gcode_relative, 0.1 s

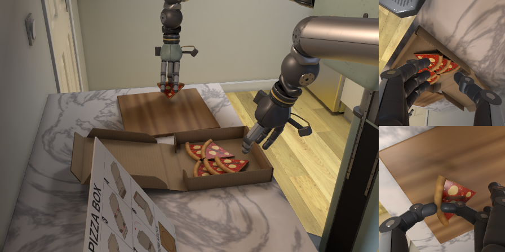R 448 -474 75, 7 17 -98, 37 91 19, 4, tips 0 -16 129, 23 83 143, 0 5 130, -23 82 144. L 401 69 144, 20 -29 -93, 86 51 3, 40, tips 0 30 145, 23 -28 147, 0 -28 146, -23 -28 147. Base. Camera 821 768 667, -29 -81 -51, -94 33 1

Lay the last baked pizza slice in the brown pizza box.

T1 G91 G1 X1.0 Y22.6 Z5.1 A0.0 B0.0 C1.0 S0.0
T1 M100 (index) 0.0 -3.1 1.5
T1 M100 (ring) 0.0 -1.5 0.8
T2 G91 G1 X0.0 Y0.0 Z0.0 A0.0 B0.0 C0.0 S40.2
